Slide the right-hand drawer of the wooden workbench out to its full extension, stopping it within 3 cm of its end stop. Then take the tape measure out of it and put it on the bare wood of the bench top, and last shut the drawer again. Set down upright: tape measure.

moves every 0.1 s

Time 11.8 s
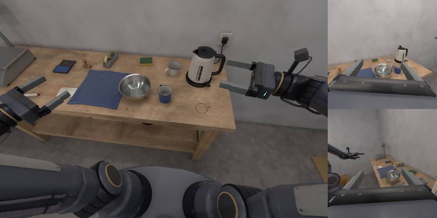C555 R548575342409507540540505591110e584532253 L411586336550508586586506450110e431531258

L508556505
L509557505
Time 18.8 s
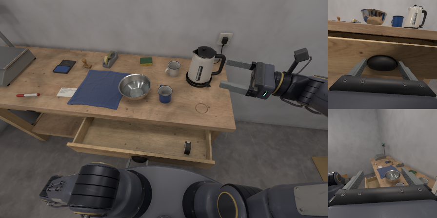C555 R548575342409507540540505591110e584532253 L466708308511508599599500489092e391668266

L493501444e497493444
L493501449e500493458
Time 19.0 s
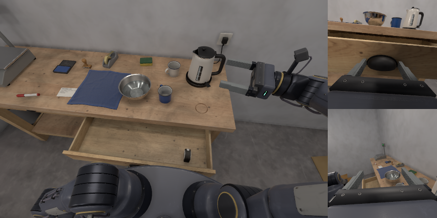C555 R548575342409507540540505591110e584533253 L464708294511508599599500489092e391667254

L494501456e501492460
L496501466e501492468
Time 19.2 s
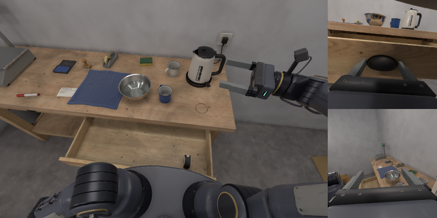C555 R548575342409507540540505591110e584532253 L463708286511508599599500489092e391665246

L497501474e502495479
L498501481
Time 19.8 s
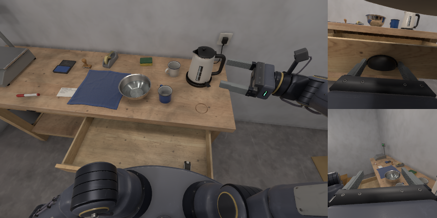C555 R548575342409507540540505591110e584532253 L462708279511508599599500489092e392663240

R499512494500499497492 L500501496499500500518
R498526490499497495500
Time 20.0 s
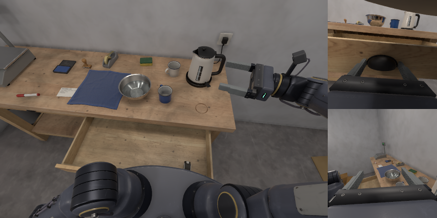C555 R548579341408510539539504592110e584532253 L462708279511508599599500489092e392663240

R497541485499496492500
R496550483498495490500 L500500497
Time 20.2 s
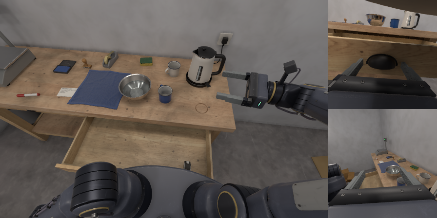C555 R547585339408513537538503593102e584533255 L462708278511508599599500489110e392663240

R495556481498494488500
R495558482498493488500
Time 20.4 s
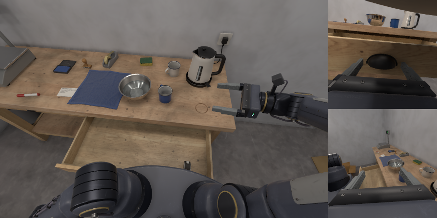C555 R546597335408521533534501594102e584533259 L462708278511509599599500489110e392663240

R496558481498494488500
R497557481498494488500 L500500499
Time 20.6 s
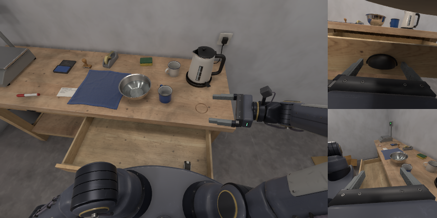C555 R545612330409532527529499596102e585534264 L462708278511509599599500489110e392663240

R497556481498494488500 L499500494
R497557482498494487500 L498500489
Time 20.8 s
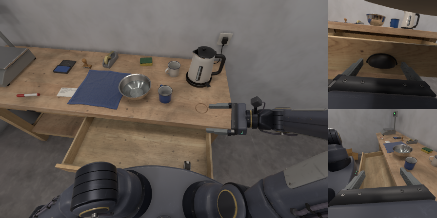C555 R545621327410537524525498597102e586535270 L462708277511509599599500489110e392663239

R496558481498494487500 L498499487
R497557481498494488500 L499500488
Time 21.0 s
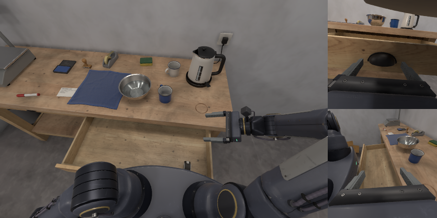C555 R544636322414547519520497598102e587537277 L462708274511509599599500489110e393663238

R497557481498494488500 L500500493
R497558481498493487500
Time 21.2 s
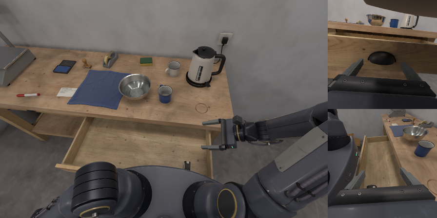C555 R543649318418555514515497599102e588541285 L462708273511509599599500489110e393663237

R497558481498494487500
R498556482498494488500
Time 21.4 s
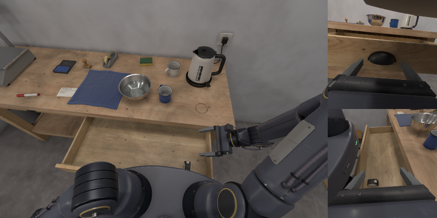C555 R543661314422562510510497599102e589546293 L462708273511509599599500489110e393663237

R498557481498494488500
R498556481498494488500e504536540
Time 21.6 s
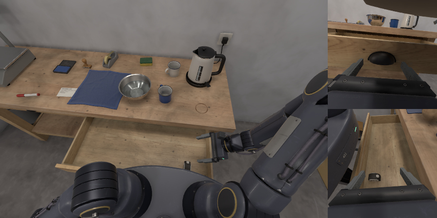C555 R542673310427568506505498600102e590553302 L462708273511509599599500489110e393663237

R499554481498494488500
R499552482498495488500
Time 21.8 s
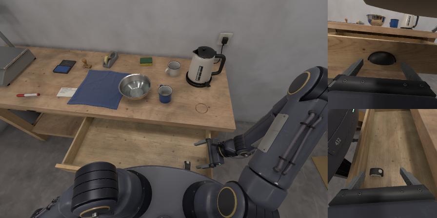C555 R542682307432573502502499600102e591561310 L462708273511509599599500489110e393663237

R499541487499496491500
R499530490499497493500
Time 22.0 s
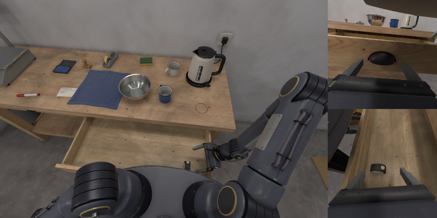C555 R542693304438578499498500600102e593569315 L462708273511509599599500489110e393663237

R500515495500498496500
R500504498
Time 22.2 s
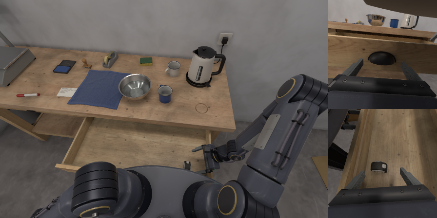C555 R542695303440580498497500600102e595573316 L462708273511509599599500489110e393663237

hold
hold
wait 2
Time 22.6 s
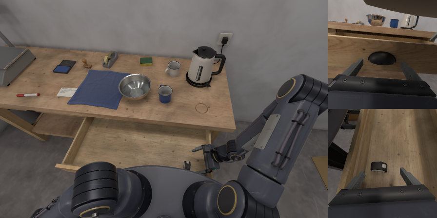C555 R542695303440580498497500600102e595573316 L462708273511509599599500489110e393663237

L500500499
hold
hold
L500500500
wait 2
R496510496500499499492
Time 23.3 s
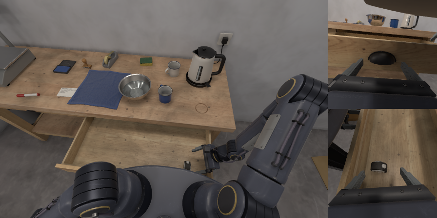C555 R542695303440580498497500600102e595573316 L462708273511509599599500489110e393663237

R492520493
R488526492500499499500e506535514
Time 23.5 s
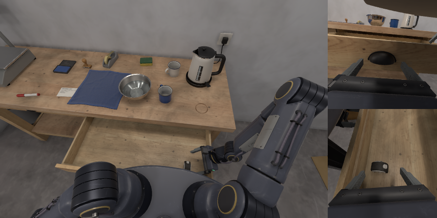C555 R540699302440580498496500600102e597579318 L462708273511509599599500489110e393663237

R487526494500499499500
R487525496
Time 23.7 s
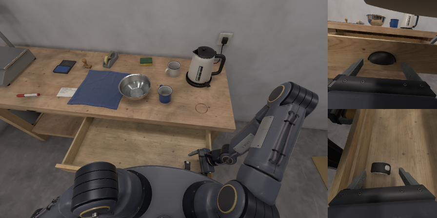C555 R537705300441581497495500600094e596586322 L462708273511509599599500489110e393663237

R488522497
R489519498
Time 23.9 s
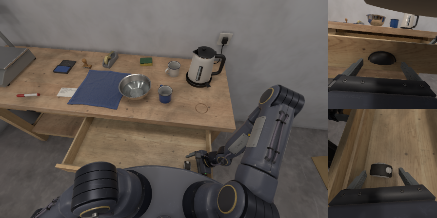C555 R535709300441581497495500600094e594592325 L462709273511509599599500489110e393663237

R490515499
R494509499
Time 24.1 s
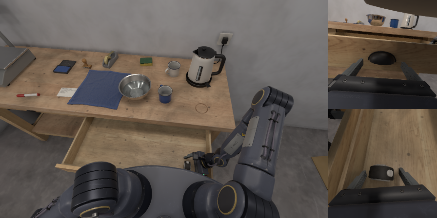C555 R533713299441581497495500600094e591597328 L462709273511509599599500489110e393663237

hold
hold
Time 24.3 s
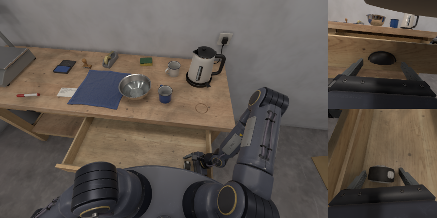C555 R532714299441581497495500600094e590598328 L462709273511509599599500489110e393663237

R501499500500500500460
R501500500500500500460
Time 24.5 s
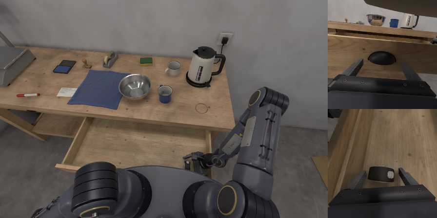C555 R532714299441581497495500600094e590597328 L462709273511509599599500489110e393663237

R500500500500500500460
hold
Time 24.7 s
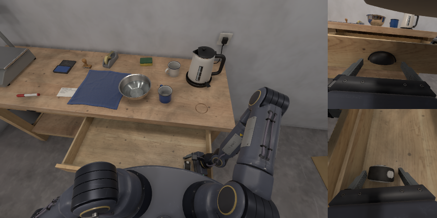C555 R532714300441581497495500600085e590598328 L462709273511509599599500489110e393663237

R500499499500500500460
R500499500500500500490
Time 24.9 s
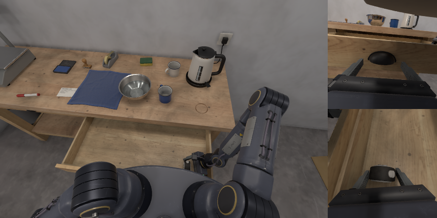C555 R532714299441581497495500600075e590598328 L462709273511509599599500489110e393663237

R500499500500500500490
R500499500500500500490
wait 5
R500499499
hold
R500498499
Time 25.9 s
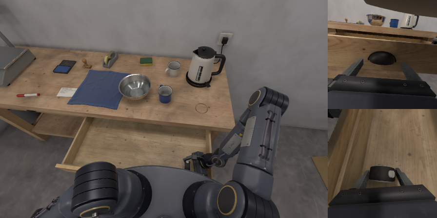C555 R532714299441581497495500600075e590597328 L462709273511509599599500489110e393663237

hold
hold
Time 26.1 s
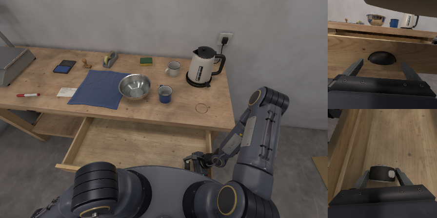C555 R532714299441581497495500600075e590597328 L462709273511509599599500489110e393663237

hold
R500488501
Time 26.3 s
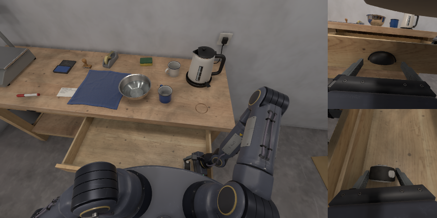C555 R532714299441581497495500600075e590597328 L462709273511509599599500489110e393663237

R500476504500502500500
R499464511500506500500
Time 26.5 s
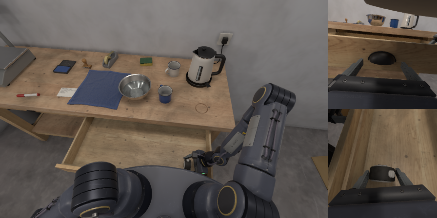C555 R532708301441581498497500600075e590592327 L462709273511509599599500489110e393663237

R499455518500510500500e509452476
R498451523500513500500e509447470
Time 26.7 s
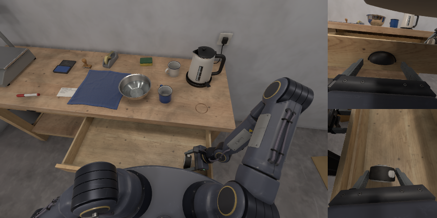C555 R531697305442581503506500600075e592581322 L462708273511509599599500489110e393663237

R497452525500515500500e506450467
R497451527501517501500e503452464
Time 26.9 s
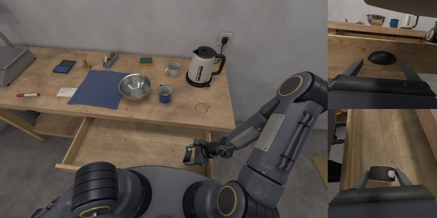C555 R530687311442581510517500598075e593570316 L462708273511509599599500489110e393663237

R497452528501517501500e504456461
R497456530500517500500e503463461
